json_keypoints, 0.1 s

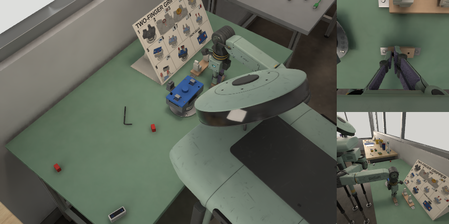R 534 -373 36, 1 0 -100, 20 -98 0, 4. Base. Camera -106 454 1173, 45 -39 -80, -65 -76 0
{"arm": {"points": [533.3, -373.2, 156.4, 531.6, -361.0, 36.4, 536.6, -384.9, 36.4]}, "base": [0.0, 0.0, 0.000]}

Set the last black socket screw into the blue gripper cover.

{"arm": {"points": [534.0, -372.5, 164.4, 532.8, -362.4, 44.4, 536.7, -382.0, 44.4]}, "base": [0.0, -0.2, 0.000]}
